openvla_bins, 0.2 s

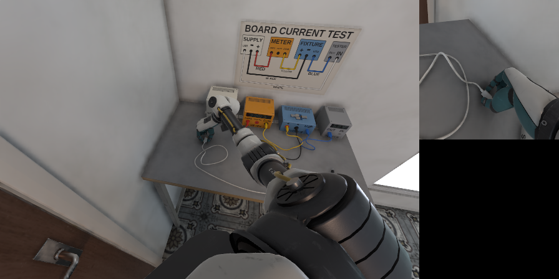R -22 -2 888, 1 66 75, -100 -2 2, 8, tips 17 30 125, 17 62 126, 6 45 64, -10 42 57, -22 42 52. Base. Head -40 49. Camera 685, 0 -66 -75

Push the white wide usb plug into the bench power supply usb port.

128 128 128 128 128 128 31 127 129 128 128 127 128 128 129 130 128 128 129 128 128 129 128 128 128 128 128
